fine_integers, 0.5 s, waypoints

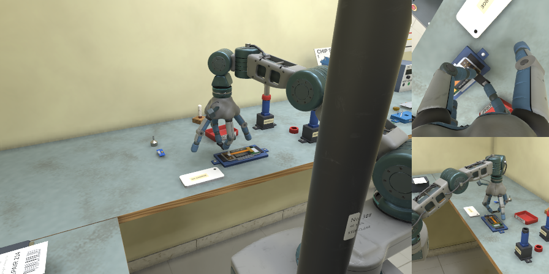R 540 60 53, 0 0 -100, 100 9 0, 31, tips 0 -25 154, 99 0 155, 0 24 155, -99 0 155. Base. Camera -247 356 465, 87 -26 -42, -30 -95 -3
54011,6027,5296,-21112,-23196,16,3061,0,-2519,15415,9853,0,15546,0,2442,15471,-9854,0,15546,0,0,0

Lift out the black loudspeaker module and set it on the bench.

61521,8391,2209,-21117,-23228,14,1576,0,773,13216,9747,0,15593,0,-2307,11467,-9746,0,15594,-8,0,0
